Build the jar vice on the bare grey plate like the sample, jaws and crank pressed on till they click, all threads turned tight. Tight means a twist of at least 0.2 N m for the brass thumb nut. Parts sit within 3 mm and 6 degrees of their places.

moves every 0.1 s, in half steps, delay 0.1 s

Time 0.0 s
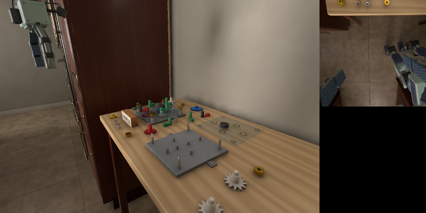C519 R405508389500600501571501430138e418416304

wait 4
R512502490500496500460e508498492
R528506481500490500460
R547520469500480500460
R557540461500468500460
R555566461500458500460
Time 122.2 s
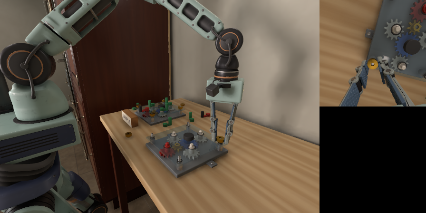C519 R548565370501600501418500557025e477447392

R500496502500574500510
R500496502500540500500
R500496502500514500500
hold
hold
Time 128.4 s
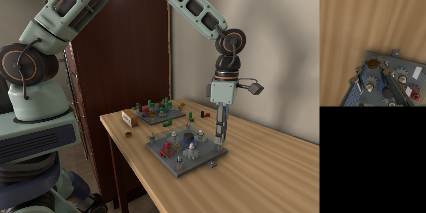C519 R548565370500600501440501420026e478443378

R502496502500614500500
R502496502500616500500
R502496502500616500500
R502496502500616500500
R502496502500618500500
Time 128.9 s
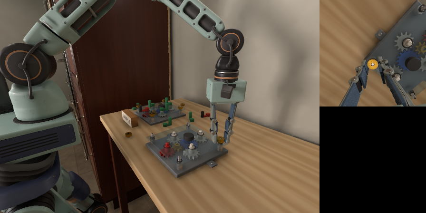C519 R548566370501600501401501517026e478446387

R502496502500612500500
R502496502500596500500
R502496502500576500510
R502496502500542500500
R502494502500514500500
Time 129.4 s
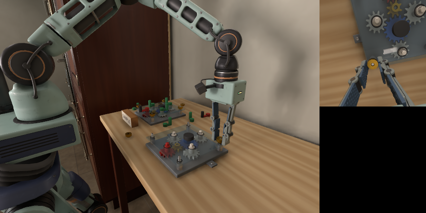C519 R548565370501600501449500586032e478450396

hold
hold
hold
R498502500500470500500
R498502500500438500500
R500500500500412500500
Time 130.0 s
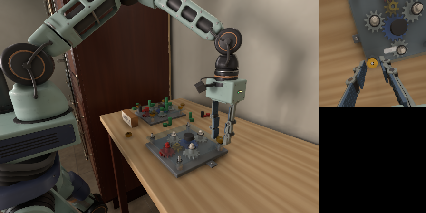C519 R548565370501600501444500583036e477449396

R500500498500394500500
R500500500500386500500
R500500500500384500500
R500500500500384500500
R500500500500386500500
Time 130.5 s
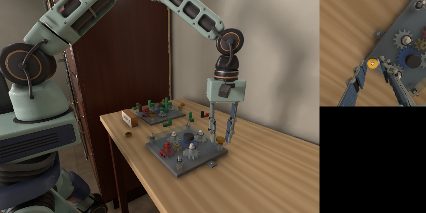C519 R548565370501600501400501500036e478446387

R500500500500386500500
R500500500500386500500
R500500500500384500500
R500500500500384500500
R500500500500384500500
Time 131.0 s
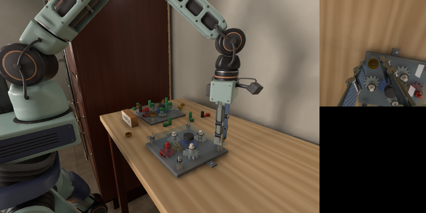C519 R548565370501600500454501411036e478443377

R500500500502384500500
R500500500500386500500
R500500500500386500500
R498500502500384500500
R500502500500384500500
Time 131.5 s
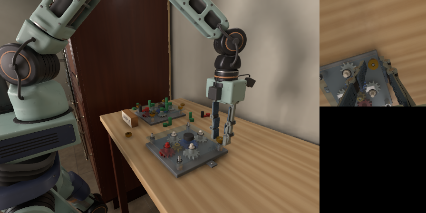C519 R548565370501600500557500418036e478442367

R500500500500386500500
R500500500500386500500
R500500498500386500500
R500502500500384500500
R500502500500384500500
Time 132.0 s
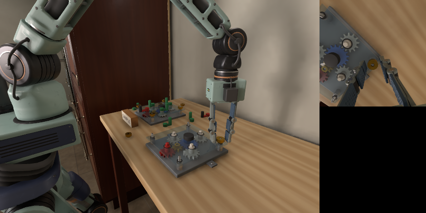C519 R548565370501600500599499513036e478443358

R498500500500384500500
R500500500500384500500
R500500500500390500500
R500500500500404500500
R500500500500426500480
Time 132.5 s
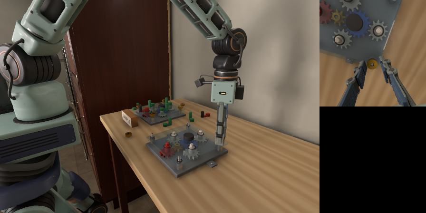C519 R548565370501600500536500593036e478446348

R500500500502460500500
R500500500502486500500
hold
hold
R500500502500502500500
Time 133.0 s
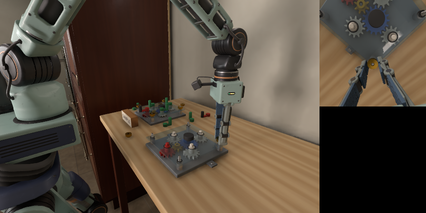C519 R548565370501600501500499600026e478447344

hold
hold
R500500502500530500500
R500500502500562500500
R500500502500588500500
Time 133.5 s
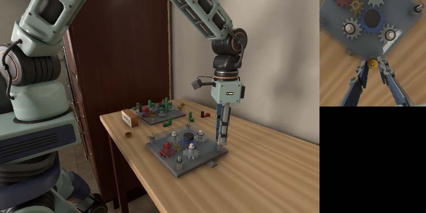C519 R548565370501600501516499599026e478447345

R500500502500606500500
R500500504500616500500
R500500504500616500500
R500500504500616500500
R500500504500614500500
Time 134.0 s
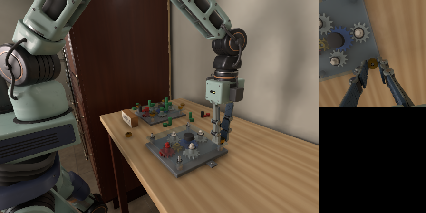C519 R548565370501600500592499539026e478444354

R500500504500616500500
R500500504500616500500
R502500504500614500500
R502500504500614500500
R502500502502616500500
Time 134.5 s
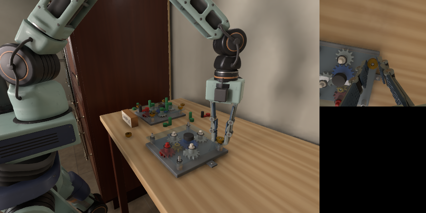C519 R548565370501600500577499437026e478442364

R502500502502616500500
R502500502500616500500
R502500502500616500500
R502500502500618500500
R502500502500616500500
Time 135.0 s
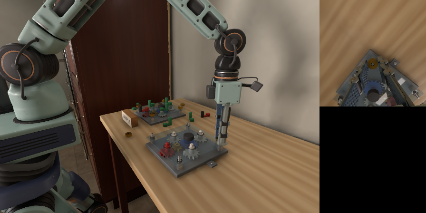C519 R548565370501600501479501402026e478443374

R502500502500616500500
R502498502500616500500
R502498502500616500500
R502498502500616500500
R502498502500616500500
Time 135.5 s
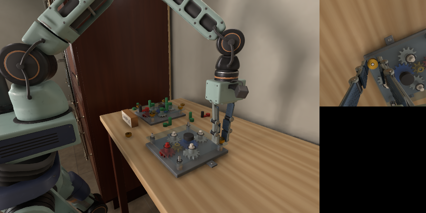C519 R548566370501600501404501474026e478445384

R502498502500616500500
R502498502500616500500
R502498502500612500500
R502498502500596500500
R502498502500576500510
